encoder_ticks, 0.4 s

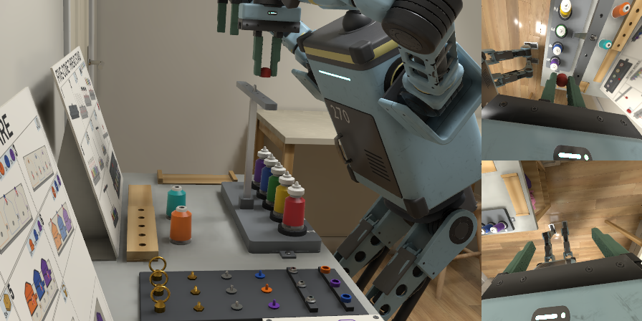R joints 160 35 -90 100 -52 105 -109, 406 -148 336, 0 0 -100, 0 -100 0, 110. L joints 154 47 -95 106 -60 104 -36, 435 232 276, -1 0 -100, 99 -12 -1, 21. Torso joints 382. Base. Camera 821 1285 383, -30 -92 -25, -95 30 7
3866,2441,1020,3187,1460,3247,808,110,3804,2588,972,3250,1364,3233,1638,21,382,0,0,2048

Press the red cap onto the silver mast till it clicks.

3865,2441,1020,3187,1459,3247,807,110,3815,2611,956,3117,1318,3301,1488,10,383,0,0,2048
